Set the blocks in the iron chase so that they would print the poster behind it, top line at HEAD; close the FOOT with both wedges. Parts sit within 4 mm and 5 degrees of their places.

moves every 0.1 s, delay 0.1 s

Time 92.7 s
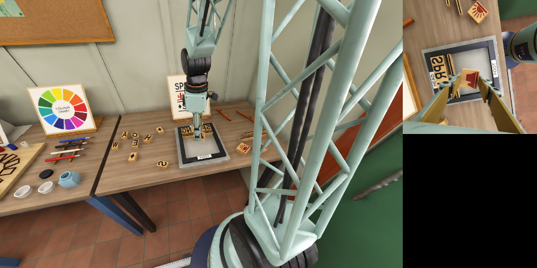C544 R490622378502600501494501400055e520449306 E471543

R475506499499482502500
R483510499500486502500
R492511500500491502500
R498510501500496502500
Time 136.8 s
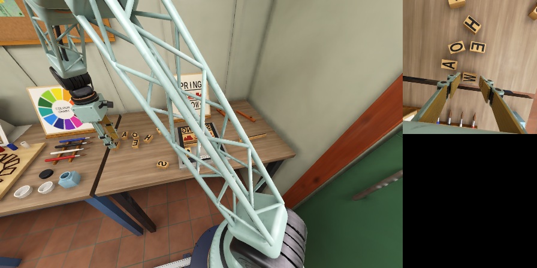C544 R375635376501600500524500403062e452479323 E471543

hold
R501504500
R502508501500499500500
R502511501
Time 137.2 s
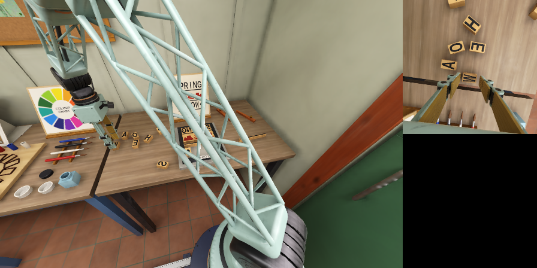C544 R376636376500600500524500403062e452479323 E471543

R501511500
hold
R499502500
hold
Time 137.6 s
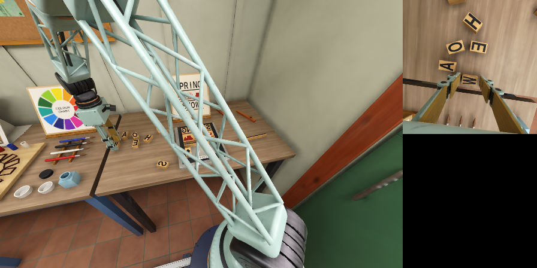C544 R376640376501600500525500403062e451480324 E471543

hold
R500499500500500501479
hold
R501500500500500500500
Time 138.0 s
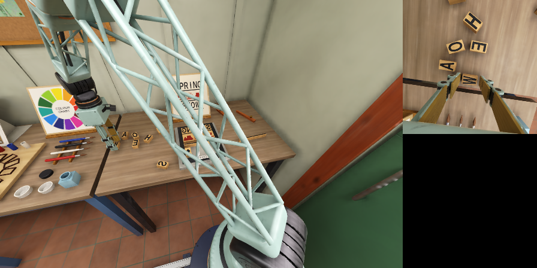C544 R376639376500600500525500403060e451480324 E471543

hold
hold
hold
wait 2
R500491500
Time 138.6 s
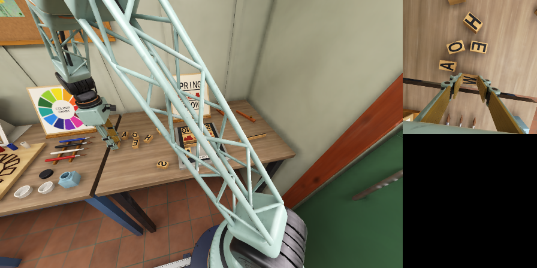C544 R376639376500600500525500403049e451480324 E471543

R501480500
R507468499
R516464498
R530468496
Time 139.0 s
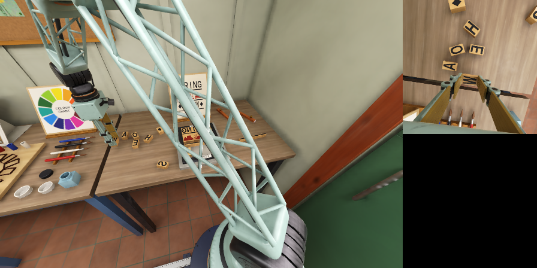C544 R378629376500600500525500403049e456476322 E471543

R543479494
R550491494
R553497493
R553500493
